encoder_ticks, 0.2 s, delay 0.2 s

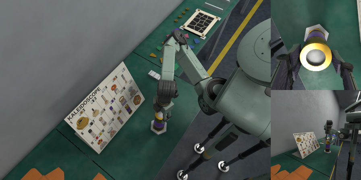R joints 29 102 -56 141 -56 100 -134, 403 179 168, -1 0 -100, 95 -30 -1, 58. Torso joints 616. Base. Camera 232 576 1088, 34 -40 -85, -80 -60 -3
2382,3210,1406,3648,1414,3187,518,58,616,0,0,2048

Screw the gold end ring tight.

2444,3306,1386,3650,1447,3100,1054,52,615,0,0,2048
